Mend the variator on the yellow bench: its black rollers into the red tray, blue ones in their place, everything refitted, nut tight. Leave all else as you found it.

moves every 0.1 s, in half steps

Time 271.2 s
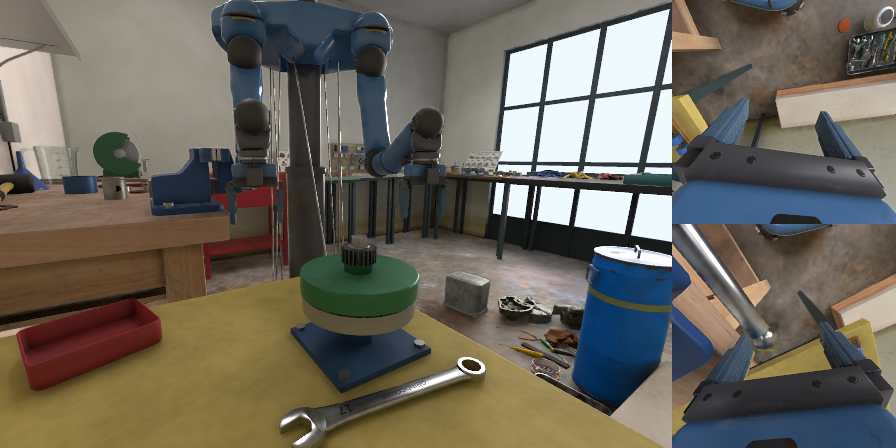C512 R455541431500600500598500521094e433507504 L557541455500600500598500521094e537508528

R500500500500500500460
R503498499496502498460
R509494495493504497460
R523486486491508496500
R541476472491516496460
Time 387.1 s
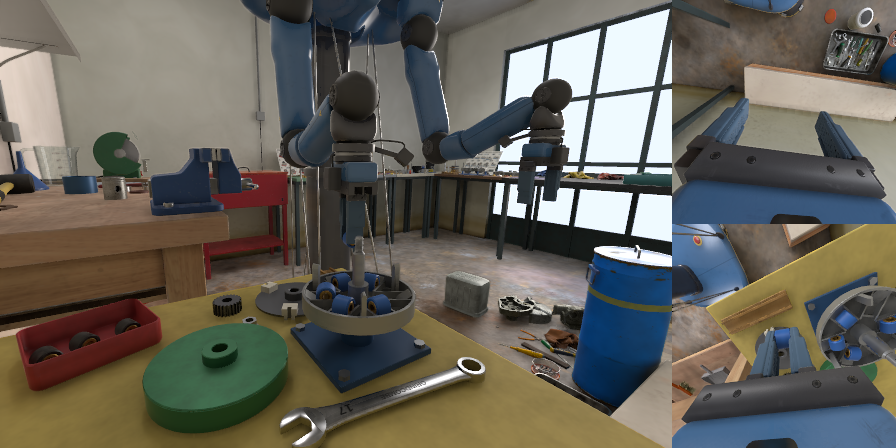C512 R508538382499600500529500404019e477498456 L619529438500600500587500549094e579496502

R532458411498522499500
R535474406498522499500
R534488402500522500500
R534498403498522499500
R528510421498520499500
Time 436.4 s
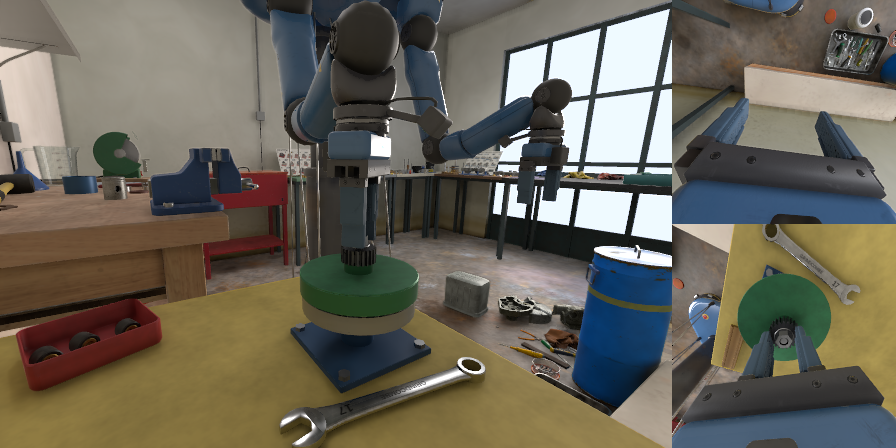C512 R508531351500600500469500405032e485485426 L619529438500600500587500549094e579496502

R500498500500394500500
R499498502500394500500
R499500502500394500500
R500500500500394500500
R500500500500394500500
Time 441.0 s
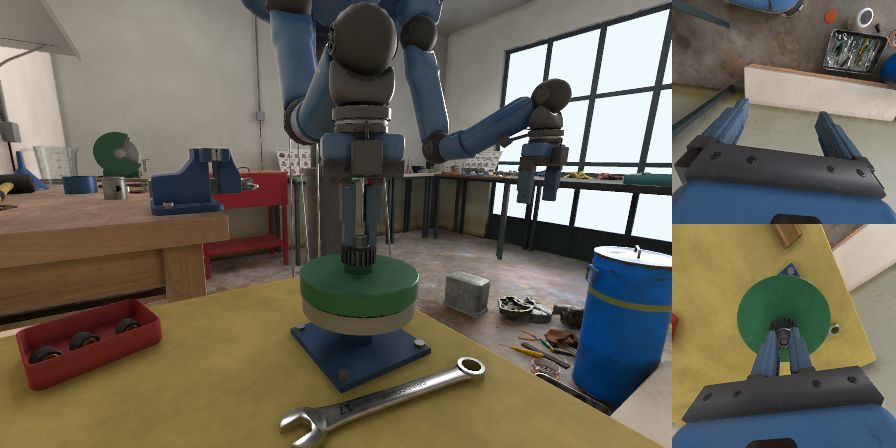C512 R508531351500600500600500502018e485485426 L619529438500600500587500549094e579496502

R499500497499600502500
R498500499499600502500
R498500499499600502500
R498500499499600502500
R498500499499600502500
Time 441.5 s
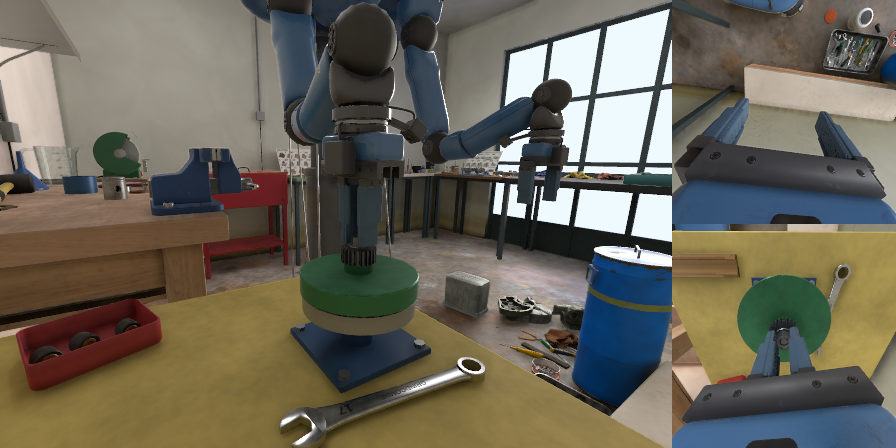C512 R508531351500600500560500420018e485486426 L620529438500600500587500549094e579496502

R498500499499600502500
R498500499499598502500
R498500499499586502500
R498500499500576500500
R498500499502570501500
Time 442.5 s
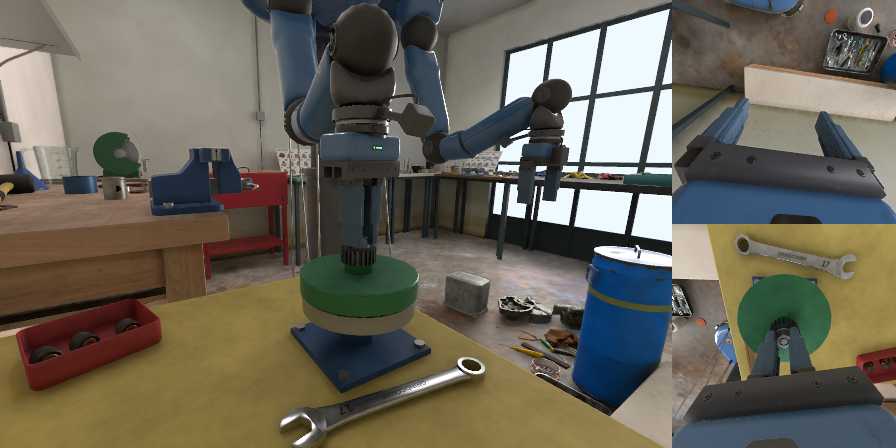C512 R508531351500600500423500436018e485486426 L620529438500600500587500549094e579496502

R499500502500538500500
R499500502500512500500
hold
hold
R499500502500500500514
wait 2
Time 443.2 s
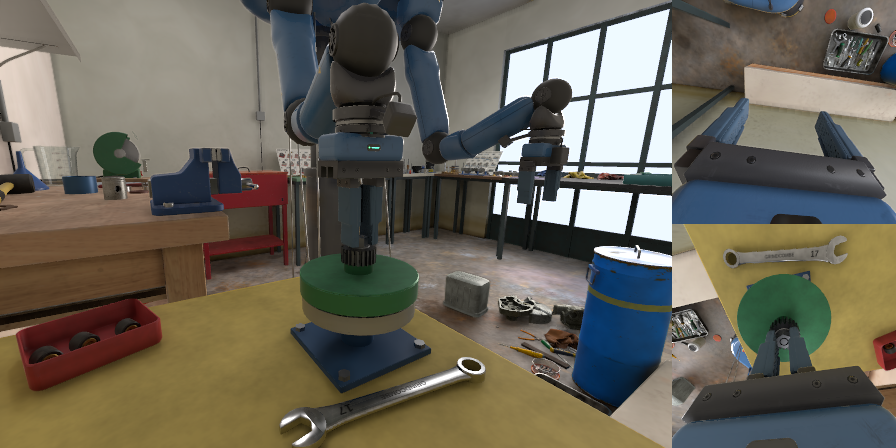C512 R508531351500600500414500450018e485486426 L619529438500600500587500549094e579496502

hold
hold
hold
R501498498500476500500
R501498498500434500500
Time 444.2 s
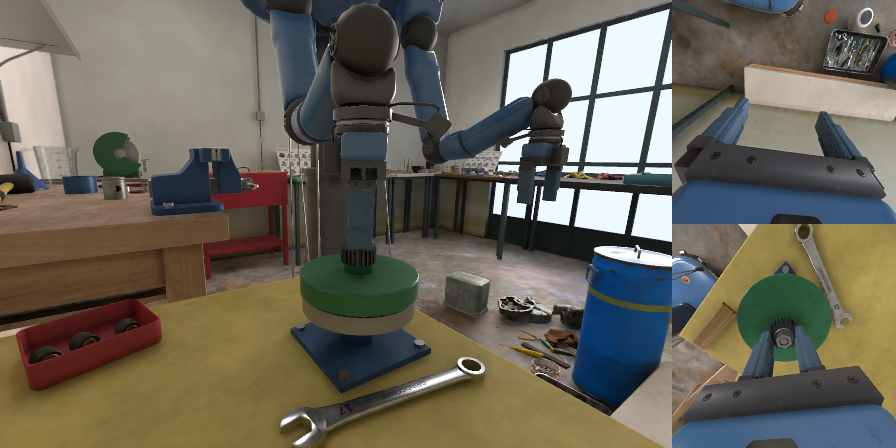C512 R508531351499600500509500400032e485486426 L619529438500600500587500549094e579496502

R500498500500394500500
R500498500500396500500
R500500500500396500500
R500500500500394500500
R499500502502394501500
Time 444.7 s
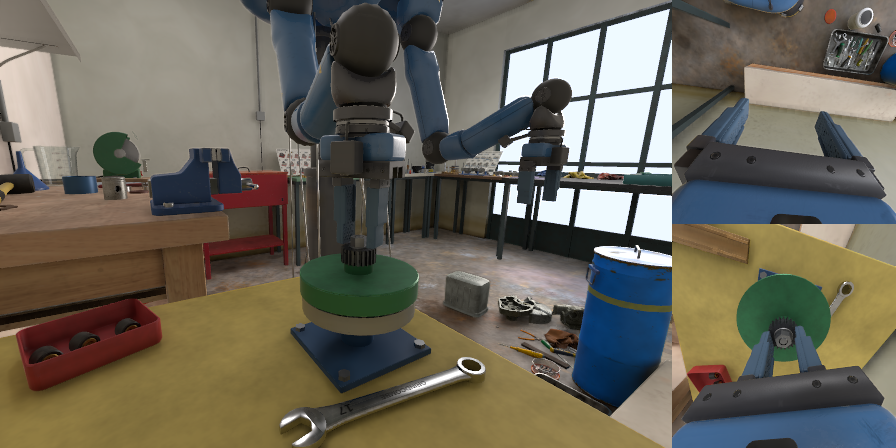C512 R508531351500600500589500454032e485486426 L619529438500600500587500549094e579496502

R497500501502394501500
R500498500500394500500
R500498500500394500500
R500500500500394500500
R500500500500394500500
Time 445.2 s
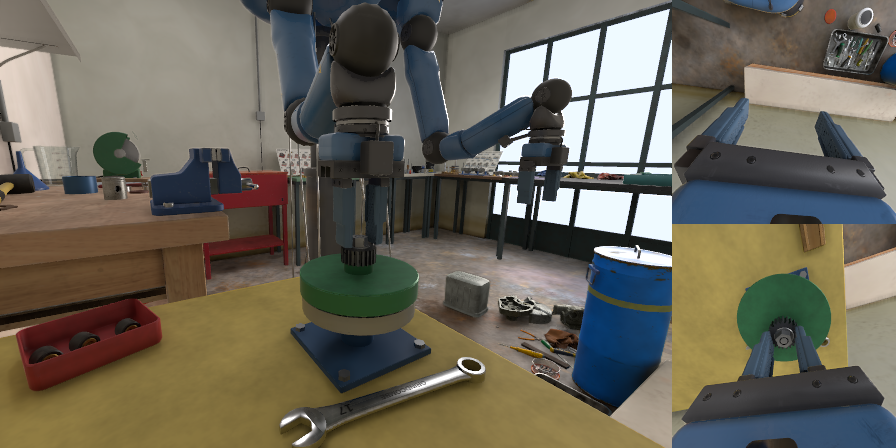C512 R508531351500600500586501551032e485486426 L619529438500600500587500549094e579496502

R500500500502394501500
R500500500502396501500
R500498500500396500500
R499498502500394500500
R499500502500394500500
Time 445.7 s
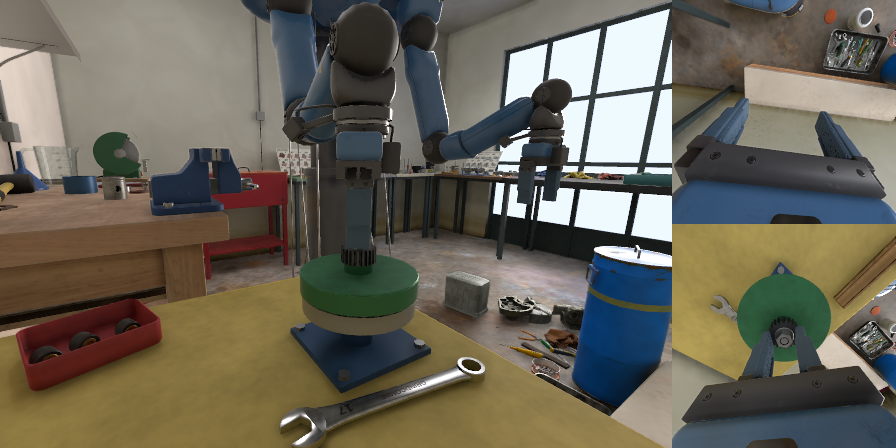C512 R508531351499600500503500600032e485486426 L619529438500600500587500549094e579496502

R500500500500394500500
R500500500500394500500
R500498500500394500500
R500498500500396500500
R500500500500418500500
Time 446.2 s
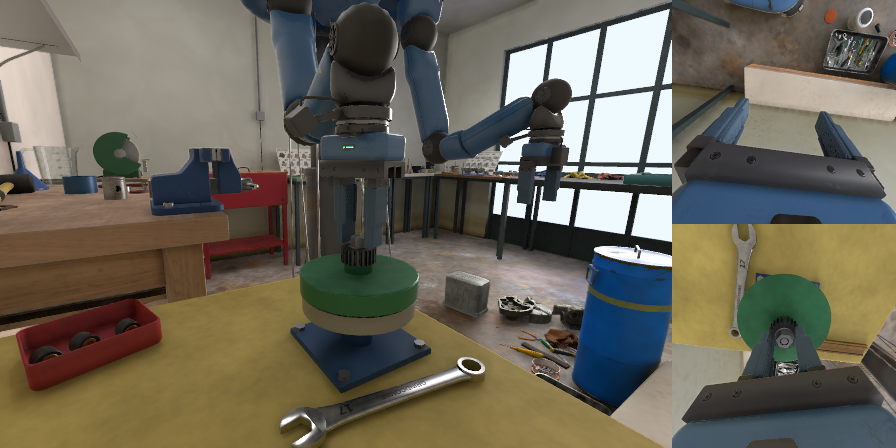C512 R508531350500600500419500558032e485486426 L619529438500600500587500549094e579496502

R499500502500460500500
hold
hold
R500500500500502500468
hold
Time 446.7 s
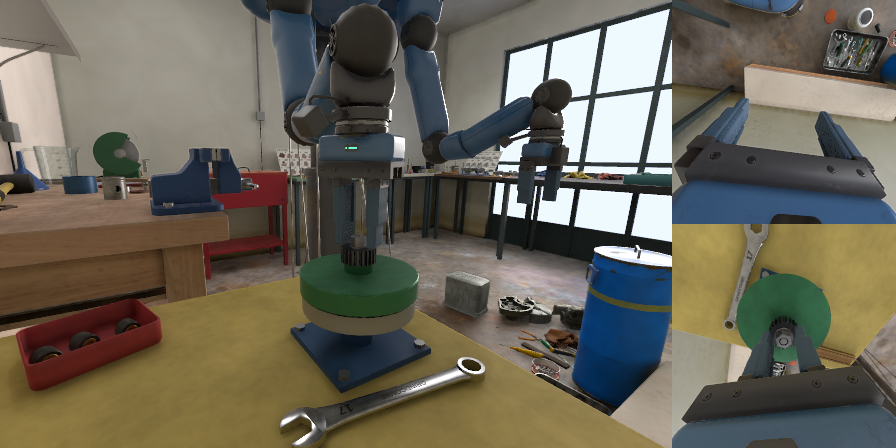C512 R508531351500600500413500550032e485486426 L619529438500600500587500549094e579496502

hold
R500498500
hold
hold
R500498500500516500500
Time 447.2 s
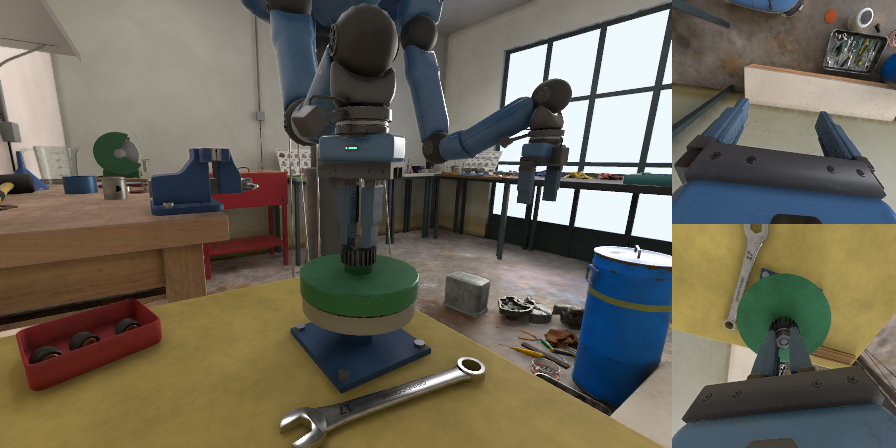C512 R508531351500600500414500552018e485486426 L619529438500600500587500549094e579496502

R500498500500546500500
R500498500500566500500
R500498500500572500500
R500498500500574500500
R500498500500576500500
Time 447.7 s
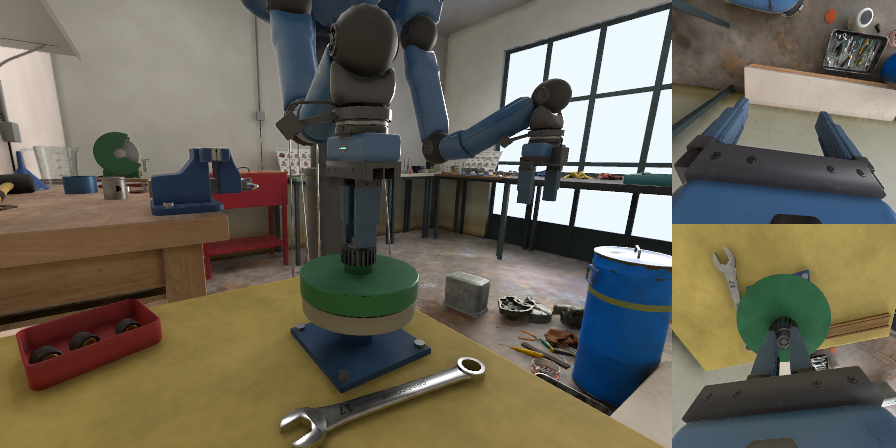C512 R508531351500600500458500591019e485486426 L619529438500600500587500549094e579496502

R500500500500490500500
hold
hold
hold
hold
R500500500500512500500
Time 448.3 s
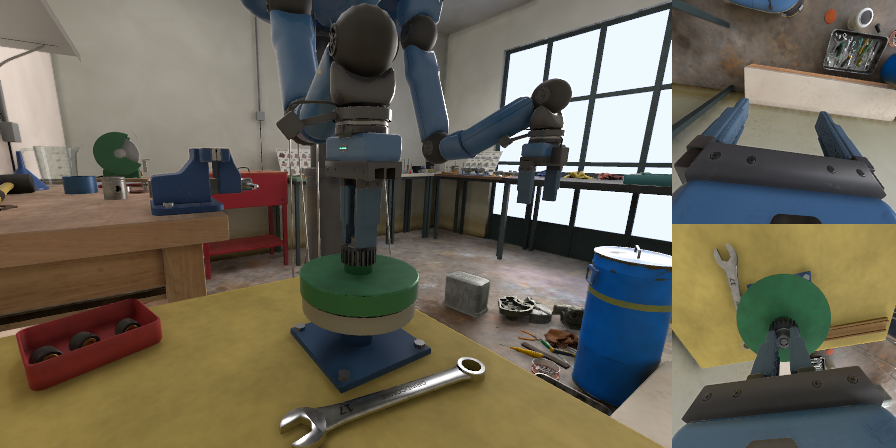C512 R508531351500600500448500586018e485486426 L619529438500600500587500549094e579496502

R500500500500524500500
R500500500500530500500
R500500500500532500500
R502500501500532500500
R502500501500530500500
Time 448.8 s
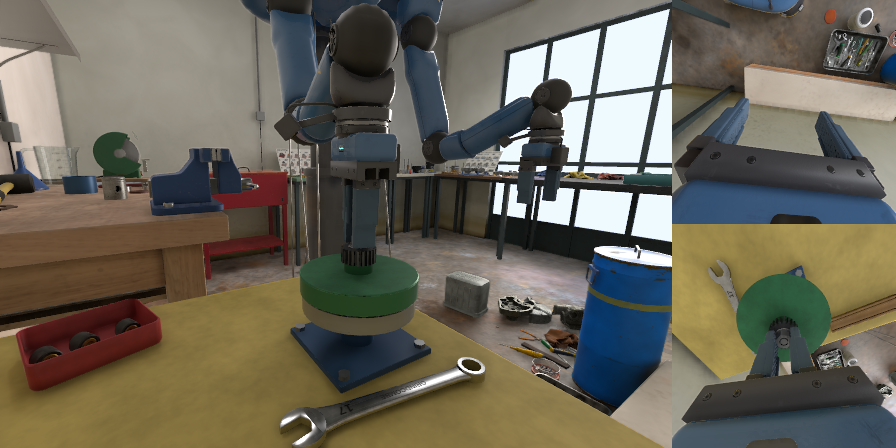C512 R508531351500600500470500595020e485486426 L619529438500600500587500549094e579496502

R500500500500520500500
hold
hold
R500500500500504500512
hold
hold
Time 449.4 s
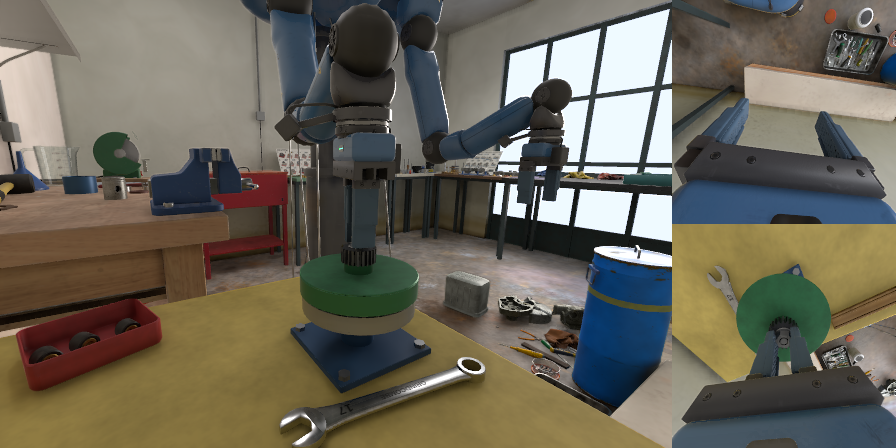C512 R508531351500600500475500597027e485486426 L619529438500600500587500549094e579496502

hold
hold
R500498500500502500500
R499496502
R499484502
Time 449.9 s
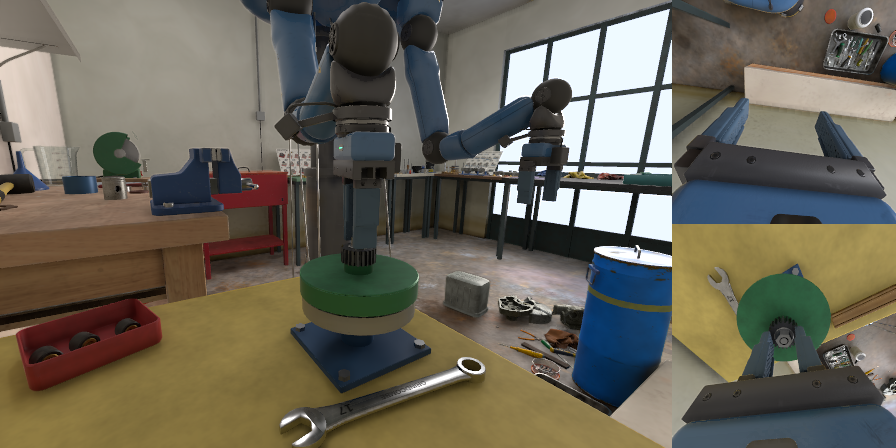C512 R508531351500600500477500597032e485486426 L619529438500600500587500549094e579496502

R497470503
R485460515492500499500
R468458532486500498500
R450462550482500496500
R436466561482500496528
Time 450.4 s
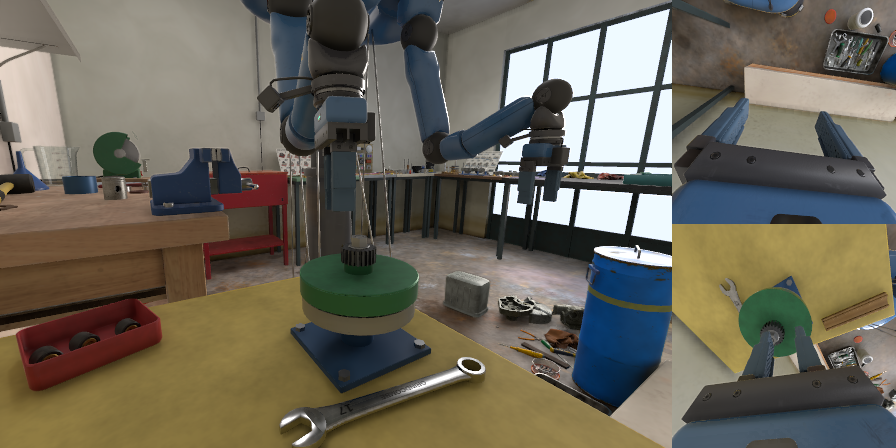C512 R500521359502599489477511597032e481491435 L620529438500600500587500549094e579496502

R436470561482500496500
R445474555484500497500
R461482540489500500500
R477490523494500499500
R490496509497500501500
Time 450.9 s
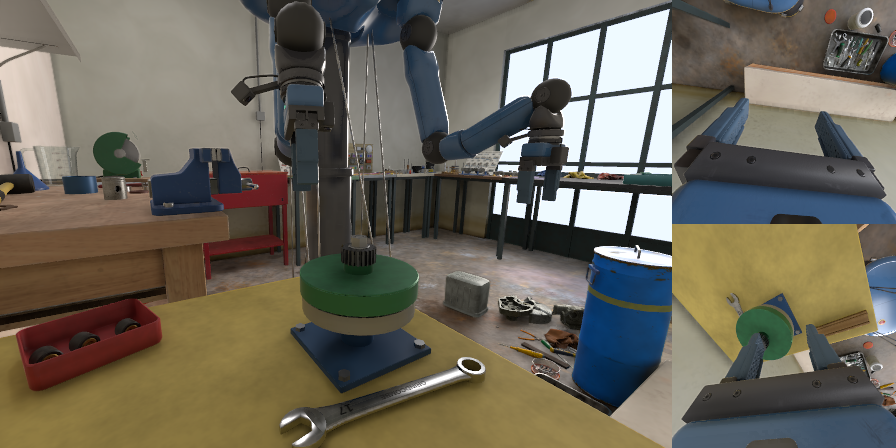C512 R489515370504597477477523595060e474497451 L619529438500600500587500549094e579496502

hold
hold
hold
hold
hold
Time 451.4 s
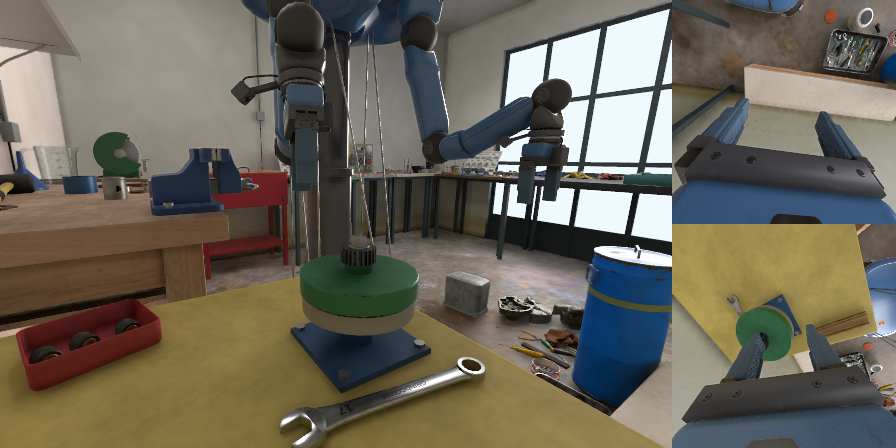C512 R489515370503597477477523595060e474497451 L619529438500600500587500549094e579496502

hold
hold
hold
hold
hold
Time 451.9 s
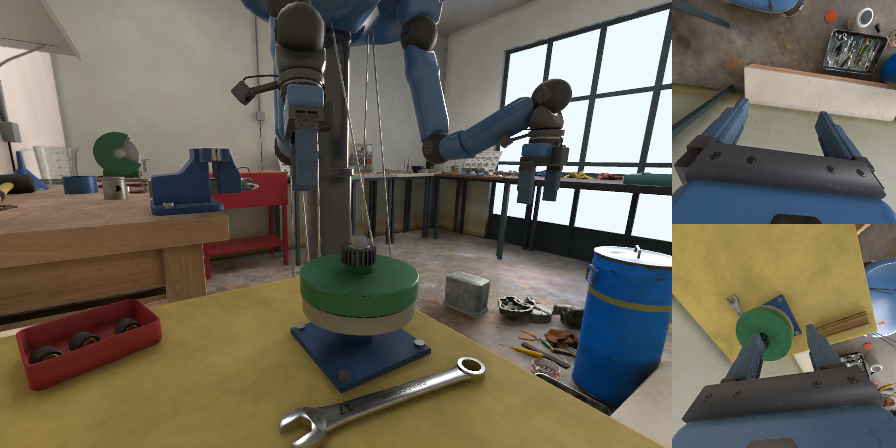C512 R489515370503597477477523595060e474497451 L619529438500600500587500549094e579496502

hold
hold
hold
hold
hold
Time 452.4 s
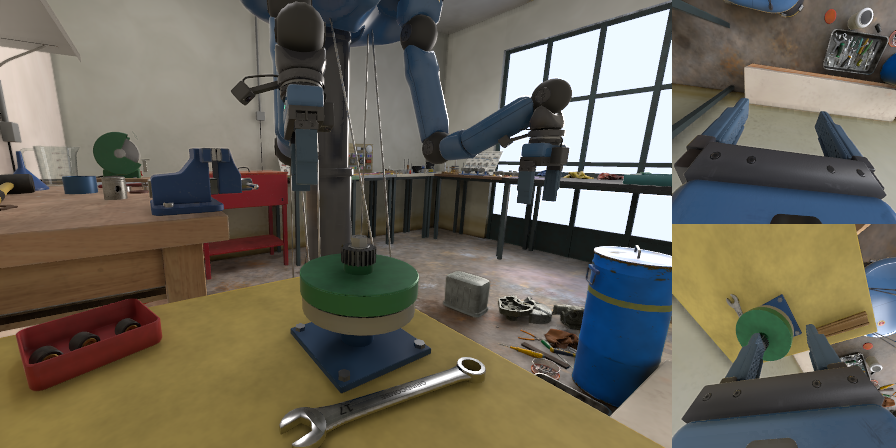C512 R489515370503597477477523595060e474497451 L619529438500600500587500549094e579496502

done
